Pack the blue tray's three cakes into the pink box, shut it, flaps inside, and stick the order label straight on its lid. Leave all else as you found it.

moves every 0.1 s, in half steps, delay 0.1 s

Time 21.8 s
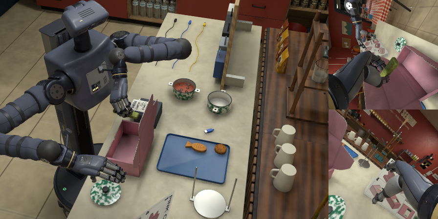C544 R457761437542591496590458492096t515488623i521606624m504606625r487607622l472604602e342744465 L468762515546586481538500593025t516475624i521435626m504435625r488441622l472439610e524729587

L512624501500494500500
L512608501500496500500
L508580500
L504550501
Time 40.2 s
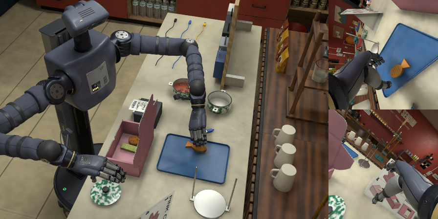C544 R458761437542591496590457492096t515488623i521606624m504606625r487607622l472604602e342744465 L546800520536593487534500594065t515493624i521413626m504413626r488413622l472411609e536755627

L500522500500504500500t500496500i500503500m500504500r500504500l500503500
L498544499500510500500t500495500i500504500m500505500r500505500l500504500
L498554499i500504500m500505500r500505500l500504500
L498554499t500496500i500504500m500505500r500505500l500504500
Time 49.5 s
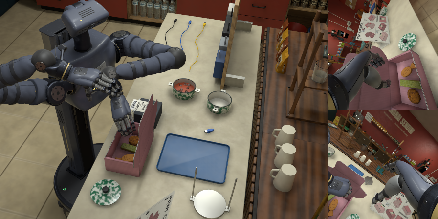C544 R453706483542591496590458492096t515488623i521606624m504606625r487607622l472604602e339707483 L466770507529596496489508599056t515489624i521418625m505418625r488418622l472416609e518733576

L525384507486516515500e527480551
L549394501486516515500
L575408498486518515500e536524556
L598430492483518516500e537548554
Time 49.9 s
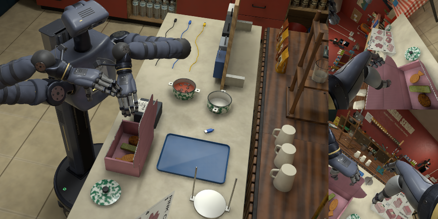C544 R453706483542591496590457492096t515488623i521606624m504606625r487607622l472604602e339707483 L469747508519597484499517599056t515489624i521418625m505418625r488418622l472416609e524728587

L607460488483518516500e535560553
L605506488483518516500
L591540492484516514500
L564550495489512511500
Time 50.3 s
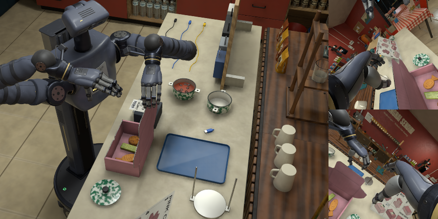C544 R453706483542590496590457492096t515488623i521606624m504606625r487607622l472604602e339707483 L492736505502595469511531594056t515489624i521418625m505418625r488418622l472416609e532742599

L536542498492508508500
L513522497
L501506498
hold
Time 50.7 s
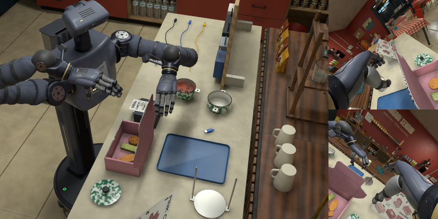C544 R453706483542591496590458492096t515488623i521606624m504606625r487607622l472604602e339707483 L502744505494593463515538591056t515489624i521418625m505418625r488418622l472416609e534754605

hold
B500500501
B500500505
B500500513
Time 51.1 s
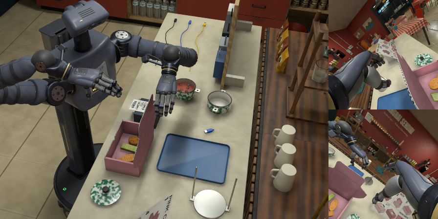C544 R453706483542591496590457492096t515488623i521606624m504606625r487607622l472604602e339707483 L502744504494593463515538591056t515489624i521418625m505418625r488418622l472416609e534754605

B500500522
L503500503 B500500530
B500500538
B500500545
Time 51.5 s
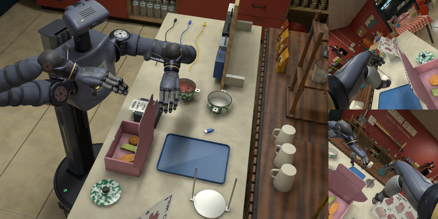C544 R460706485543590499590457497096t515488623i521606624m504606625r487607622l472604602e345707479 L507744510496593462509538592056t515489624i521418625m505418625r488418622l472416609e533754613

R501500502 B500500551
L499500502 B500500557
B500500563
L501500502 B500500568
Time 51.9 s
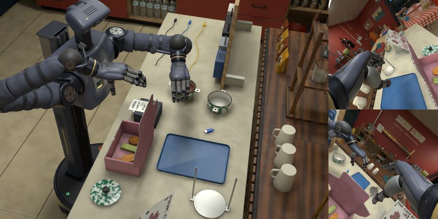C544 R475706495542591505590457511096t515488623i521606624m504606625r487607622l472604602e363707471 L518744527502593462495538592056t515489624i521418625m505418625r488418622l472416609e528754632

R501498502 B500500572
R501498502500498500500 B500500576
L499500502 B500500579
R500500500 B500500580
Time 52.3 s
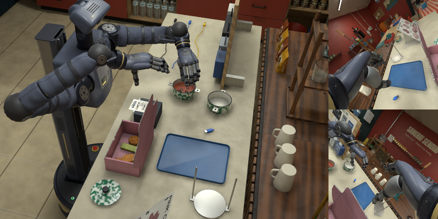C544 R494706513540591515585458531096t515488623i521606624m504606625r487607622l472604602e391707464 L529744553510593464474538589056t515489624i521418625m505418625r488418622l472416609e515754658

B500500581
B500500582
B500500581
B500500579
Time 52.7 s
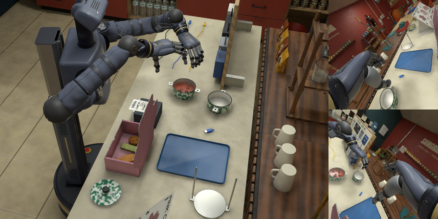C544 R511706537535591524574458552096t515488623i521606624m504606625r487607622l472604602e422707464 L534744584519593467453538580056t515489624i521418625m505418625r488418622l472416609e495754683

B500500577
B500500574
B500500570
B500500566
